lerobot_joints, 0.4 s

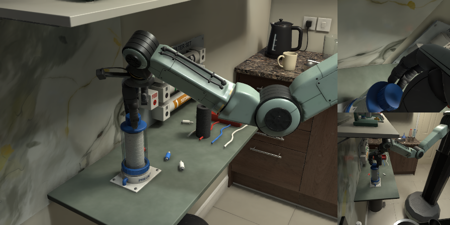R joints 2 45 73 -35 -100 56, 772 -129 209, 0 0 -100, 34 -94 0, 52, tips 20 20 149, 30 91 150, 8 91 150, -13 50 75. Torso joints 759. Camera 511 745 646, 16 -89 -42, -98 -17 0
{"j1.pos": 1.8, "j2.pos": 44.9, "j3.pos": 73.1, "j4.pos": -34.7, "j5.pos": -100.5, "j6.pos": 56.3, "grip.pos": 45, "thumb_x.pos": 19.5, "thumb_y.pos": 20.4, "thumb_z.pos": 148.6, "index_x.pos": 30.5, "index_y.pos": 91.2, "index_z.pos": 150.1, "middle_x.pos": 7.7, "middle_y.pos": 91.3, "middle_z.pos": 150.0, "ring_x.pos": -13.4, "ring_y.pos": 50.1, "ring_z.pos": 75.3, "t1.pos": 758.6}

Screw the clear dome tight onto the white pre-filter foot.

{"j1.pos": 7.7, "j2.pos": 38.4, "j3.pos": 85.8, "j4.pos": -15.1, "j5.pos": -90.5, "j6.pos": 20.9, "grip.pos": 44, "thumb_x.pos": 19.7, "thumb_y.pos": 20.7, "thumb_z.pos": 148.6, "index_x.pos": 30.4, "index_y.pos": 90.8, "index_z.pos": 150.2, "middle_x.pos": 7.6, "middle_y.pos": 91.3, "middle_z.pos": 150.1, "ring_x.pos": -13.9, "ring_y.pos": 48.7, "ring_z.pos": 78.5, "t1.pos": 758.7}
